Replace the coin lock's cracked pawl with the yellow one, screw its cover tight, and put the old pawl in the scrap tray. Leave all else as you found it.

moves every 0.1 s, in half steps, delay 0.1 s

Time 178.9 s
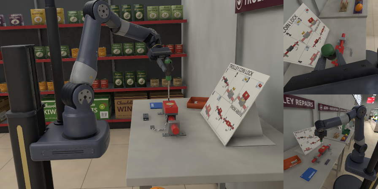C514 R530546561534566433411499454033e452478545

R500510494502518500500
R500510494502518500500
R500500498500498500500
hold
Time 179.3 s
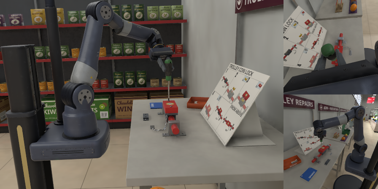C514 R530546561531566432409499458033e453479546

hold
hold
hold
R500482496502494500500
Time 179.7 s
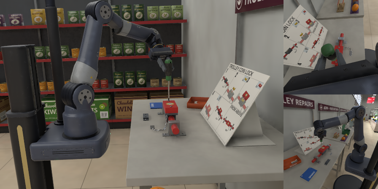C514 R530546561531567432410499457033e453479546

R504466490502486502500
R511470468506468508500
R521486446510450512500
R523496435514442512500
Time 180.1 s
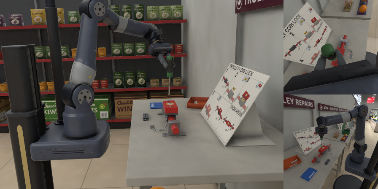C514 R533541555542572444422497437033e445474536

R521500438512438510500
R511500442506434502500
R497498446502434492500
R483496450500436484500
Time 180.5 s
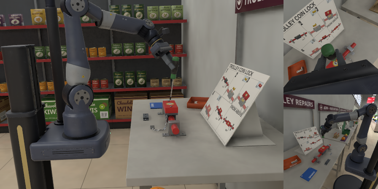C514 R535542542560575474460499408033e427472522

R475498455498442478500
R479506466496460482500
R488514480496478490500
R496512492498490496500
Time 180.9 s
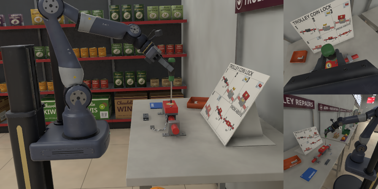C514 R531543535574567494491500400033e411474518

hold
hold
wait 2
R500500502
R500502506502496500500
